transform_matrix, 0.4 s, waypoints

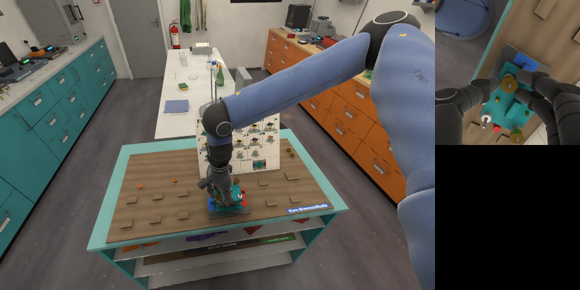R 532 -41 130, 1 0 -100, 86 51 0, 23, tips 0 -24 177, 15 22 178, -15 22 178. Base. Head -4 42. Camera 141 -10 760, 74 -5 -67, -6 -100 0
matrix: -0.514 0.858 0.006 0.532 0.858 0.514 -0.003 -0.041 -0.006 0.004 -1.000 0.130; gripper: 0.023; thumb: 0.000 -0.024 0.177; index: 0.015 0.022 0.178; middle: -0.015 0.022 0.178
base: 0.000 0.000 0.000
head: -0.063 0.733

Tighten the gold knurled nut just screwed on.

matrix: -0.868 0.497 0.009 0.533 0.497 0.868 0.003 -0.041 -0.006 0.008 -1.000 0.138; gripper: 0.024; thumb: 0.000 -0.023 0.177
head: -0.066 0.733
